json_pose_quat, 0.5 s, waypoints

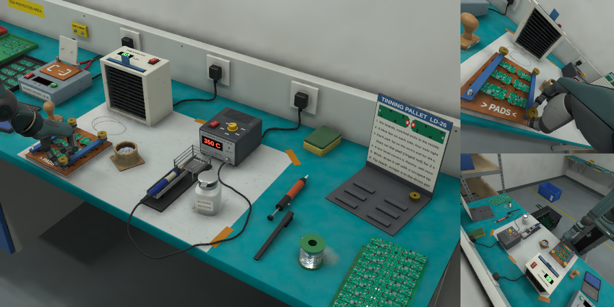R 508 9 49, 0 0 -100, 100 -1 0, 9, tips 11 30 125, 19 63 125, 7 45 71. Base. Camera 172 -1169 917, 47 65 -60, 81 -59 0
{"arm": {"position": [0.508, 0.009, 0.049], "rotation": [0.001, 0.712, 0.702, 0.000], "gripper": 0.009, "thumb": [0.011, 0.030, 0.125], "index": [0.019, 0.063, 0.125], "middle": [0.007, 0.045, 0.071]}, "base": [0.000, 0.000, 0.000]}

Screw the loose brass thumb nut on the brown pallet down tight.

{"arm": {"position": [0.508, 0.008, 0.049], "rotation": [0.002, 0.712, 0.702, 0.000], "gripper": 0.017, "thumb": [0.013, 0.025, 0.124], "index": [0.016, 0.069, 0.125]}}
